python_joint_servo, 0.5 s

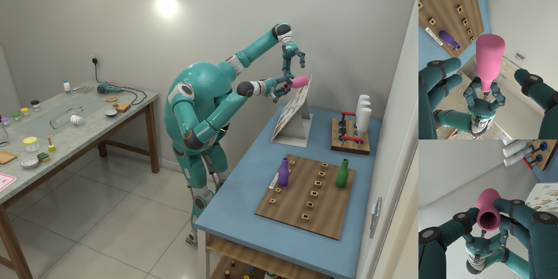R joints 70 56 -14 108 -80 51 16, 515 -62 425, 38 91 -14, -42 4 -91, 15, tips 0 -17 144, 12 14 146, -12 16 146. L joints 135 78 -83 111 -75 50 52, 493 63 453, 61 -56 -56, 65 -6 76, 66, tips 0 42 145, 12 -41 146, -12 -41 146. Torso joints 467. Base. Camera 1120 -1454 1037, -51 69 -51, 80 59 -1
right.servo_j([1.216, 0.976, -0.251, 1.887, -1.404, 0.899, 0.272])
right.gripper.move(0.015)
right.move_thumb(0.000, -0.017, 0.144)
right.move_index(0.012, 0.014, 0.146)
right.move_middle(-0.012, 0.016, 0.146)
left.servo_j([2.358, 1.362, -1.443, 1.936, -1.310, 0.877, 0.913])
left.gripper.move(0.066)
left.move_thumb(0.000, 0.042, 0.145)
left.move_index(0.012, -0.041, 0.146)
left.move_middle(-0.012, -0.041, 0.146)
torso.move(0.467)
base.move(0.000, 0.000, 0.000)

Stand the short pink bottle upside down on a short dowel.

right.servo_j([1.215, 0.975, -0.251, 1.889, -1.406, 0.896, 0.274])
right.gripper.move(0.001)
right.move_thumb(0.000, 0.003, 0.135)
right.move_index(0.012, -0.002, 0.139)
right.move_middle(-0.012, 0.000, 0.139)
left.servo_j([2.357, 1.364, -1.443, 1.937, -1.309, 0.876, 0.911])
base.move(-0.010, 0.060, -0.091)
